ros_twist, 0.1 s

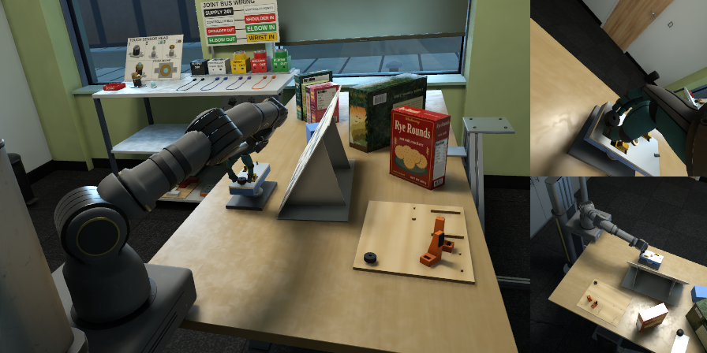R 573 -62 95, 0 0 -100, 12 99 0, 31, tips 13 17 104, 20 61 105, 5 61 106. Base. Camera -431 -480 586, 86 30 -41, 29 -95 -9

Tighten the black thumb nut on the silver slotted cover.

twist: {linear: {x: 0.000, y: 0.000, z: 0.000}, angular: {x: 0.00, y: 0.00, z: 0.00}}
gripper: {position: 0.030}
thumb: {thumb_x: 0.000, thumb_y: 0.000, thumb_z: 0.000}
index: {index_x: 0.000, index_y: 0.000, index_z: 0.000}
middle: {middle_x: 0.000, middle_y: 0.000, middle_z: 0.000}
cmd_vel: {linear: {x: 0.000, y: 0.000}, angular: {z: 0.00}}
